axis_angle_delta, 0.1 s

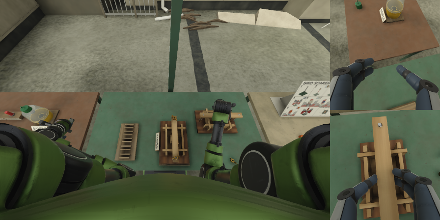R 454 -396 134, -6 -42 -90, -100 2 5, 30, tips 0 -23 145, 12 24 146, -12 24 146. L 301 558 242, 16 51 -85, 95 -31 0, 50, tips 0 34 145, 12 -33 146, -12 -33 147. Base. Head 0 62. Camera 97 0 875, 47 0 -88, 0 -100 0

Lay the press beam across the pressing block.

right position: 0.0 0.0 -0.8; gripper: 1.5; thumb: 0.0 2.2 -0.9; index: 0.0 -2.0 -0.7; middle: 0.0 -1.8 -0.6
left position: 0.0 0.0 0.0; gripper: 5.0; thumb: 0.0 -0.1 0.0; index: 0.0 0.0 0.0; middle: 0.0 0.1 0.0
base: 0.0 0.0 0.0
